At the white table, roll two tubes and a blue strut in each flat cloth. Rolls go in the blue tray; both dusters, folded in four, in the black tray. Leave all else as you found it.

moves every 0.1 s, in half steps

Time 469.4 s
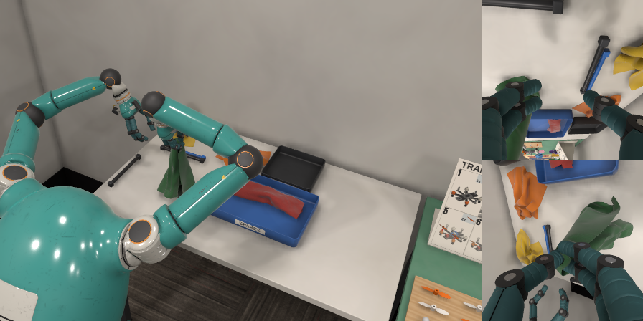C539 R464724545522586546461551423000t500493646i512503647m488504648e515697486 L429756595549586486539492592047t500533645i512468646m488468646e335730581

R504450514517500492500e490478491 L468492474491500481500t500501500i500499500m500499500
R505450512517500492500 L472494475490502478500
R503450511515500492500 L476494474486504477500
R501452511515500492500 L478494475484504475500
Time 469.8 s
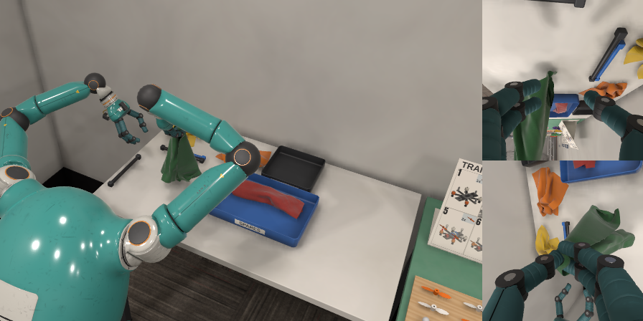C539 R465713548527579555464562430000t500494646i512503647m488504648e513692484 L424754589562575478539494592049t500534645i512467646m488468646e322734578

R502456509514500494500 L478496475484504475500e449518481
R504456509514500494500 L480498476484504477500e454514481
R504458509515500492500 L482496476486504477500
R502460507514500494500 L484498477488504478500
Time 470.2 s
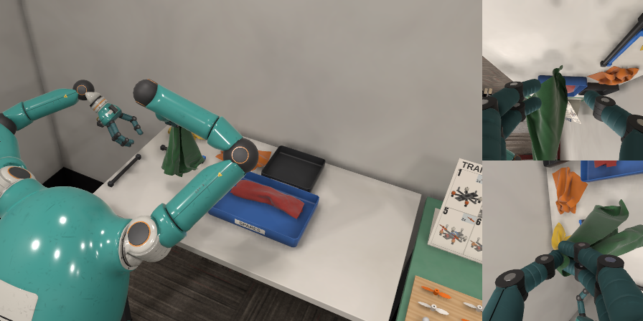C539 R466704550531571563468571437000t500494646i512503647m488504648e511689483 L420753584574560469541497591049t500534645i512467646m488468646e311738574

R502464507514500494500 L483502479489504480500
R502466507512500495500 L487500480488504482500
R502470507510500494500 L489500480488504484500
R503472505510500494500 L490502483490504485500
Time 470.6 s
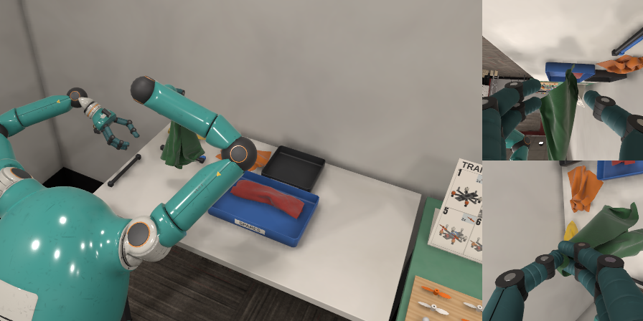C539 R466697552533564569471577443000t500494646i512503647m488504648e510688483 L417753579580547463543500590049t500534645i512467646m488468646e305741570

R501476504509500496500 L490502485491504487500
R501484502 L494502490496502493500
hold
R500500500
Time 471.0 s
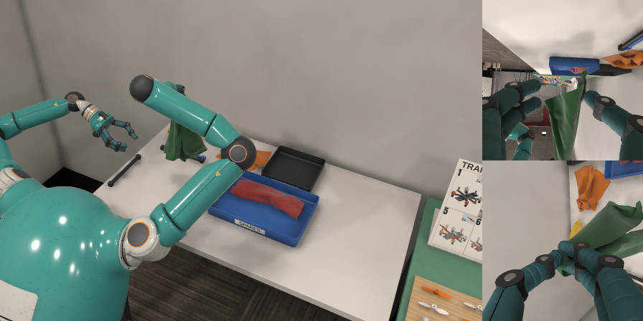C539 R467694552534562571471579446000t500494646i512503647m488504648e509687483 L416753577582543461544500590049t500534645i512467646m488468646e302743568

hold
L500500500
hold
hold
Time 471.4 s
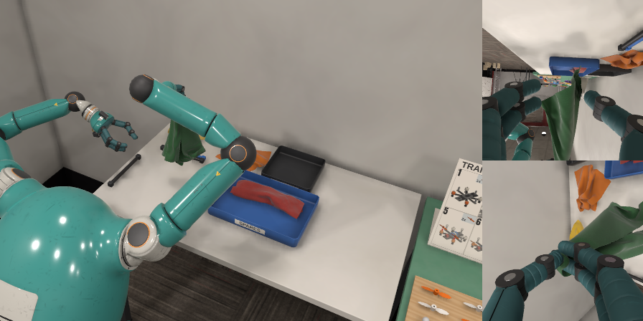C539 R467694552534562571471579446000t500494646i512503647m488504648e509687483 L416753577581543461544500590049t500534645i512467646m488468646e302743568

hold
hold
hold
hold
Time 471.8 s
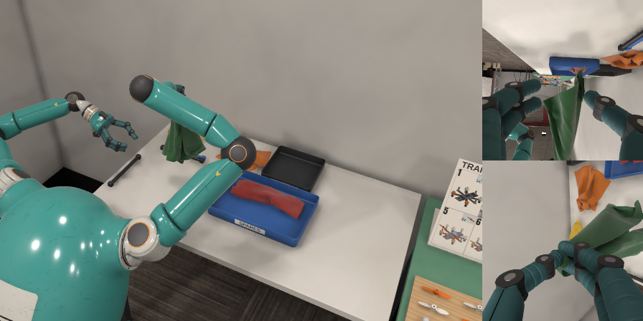C539 R467694552534562571471579445000t500494646i512503647m488504648e509687483 L416753577581543461544500590049t500534645i512467646m488468646e302743568

hold
hold
hold
hold
